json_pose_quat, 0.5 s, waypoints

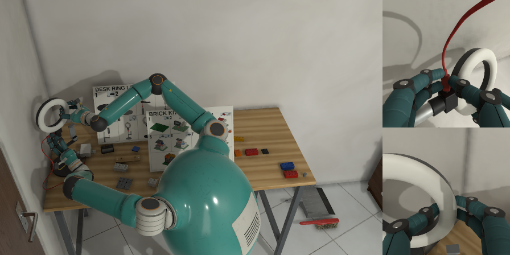R 718 -44 326, 97 -15 -18, -15 -99 2, 18, tips 0 -16 144, 12 19 147, -12 19 146. L 725 58 228, 80 -10 59, -59 -2 80, 5, tips 0 11 145, 12 -10 146, -12 -11 147. Base. Camera -398 847 1416, 35 -66 -67, -87 -50 3
{"right": {"position": [0.718, -0.044, 0.326], "rotation": [0.056, 0.767, -0.053, 0.637], "gripper": 0.018, "thumb": [0.000, -0.016, 0.144], "index": [0.012, 0.019, 0.147], "middle": [-0.012, 0.019, 0.146]}, "left": {"position": [0.725, 0.058, 0.228], "rotation": [0.640, 0.351, 0.285, 0.621], "gripper": 0.005, "thumb": [0.000, 0.011, 0.145], "index": [0.012, -0.010, 0.146], "middle": [-0.012, -0.011, 0.147]}, "base": [0.000, 0.000, 0.000]}

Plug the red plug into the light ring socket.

{"right": {"position": [0.717, -0.037, 0.325], "rotation": [0.050, 0.768, -0.048, 0.637], "gripper": 0.003, "thumb": [0.000, 0.005, 0.134], "index": [0.012, -0.006, 0.136], "middle": [-0.012, -0.004, 0.137]}, "left": {"position": [0.723, 0.046, 0.227], "rotation": [0.644, 0.356, 0.282, 0.616], "gripper": 0.000, "thumb": [0.000, -0.013, 0.131], "index": [0.012, 0.008, 0.137], "middle": [-0.012, 0.009, 0.137]}}
